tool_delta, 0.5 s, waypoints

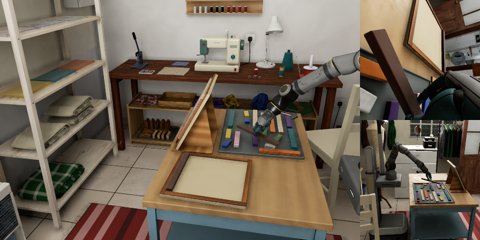R 327 632 1271, -18 91 38, -82 7 -57, 9, tips 13 25 104, 13 55 105, 6 37 53. Base. Camera 702, -1 40 92, 100 3 0

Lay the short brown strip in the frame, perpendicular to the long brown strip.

R507680487481494442491t501513496i502487496m500500500 B500500500
